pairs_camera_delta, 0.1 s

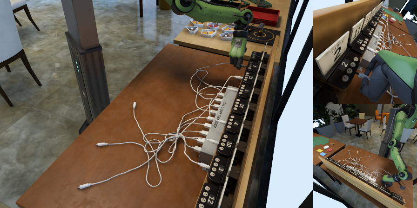R 391 -173 1154, 20 71 67, -45 68 -58, 0, tips 18 36 105, 19 56 107, 6 45 63, -10 43 55. Base. Camera 1536, 1 -76 -65

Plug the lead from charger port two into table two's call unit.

position x=+5 y=+2 z=-1 rotation rx=+0.4 ry=+0.1 rz=-0.2 thumb thumb_x=+3 thumb_y=+17 thumb_z=-10 index index_x=+3 index_y=-16 index_z=-10 middle middle_x=+0 middle_y=+0 middle_z=+0 ring ring_x=+0 ring_y=+0 ring_z=+0 | base forward=+0 left=+0 turn_left=+0.0
